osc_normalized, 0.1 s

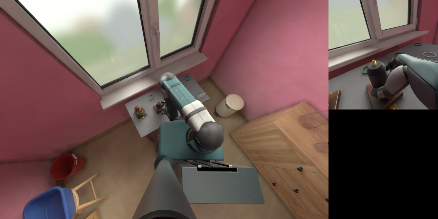R 405 220 64, 25 74 -63, 95 -32 0, 38, tips 16 9 124, 15 80 125, 6 44 72. Camera -4 174 1023, 36 0 -93, 1 -100 0

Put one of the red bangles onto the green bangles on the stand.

[0.000, 0.000, 0.000, 0.000, 0.000, 0.000, 0.26, 0.000, 0.000, 0.000, 0.000, 0.000, 0.000, 0.000, 0.000, 0.000]
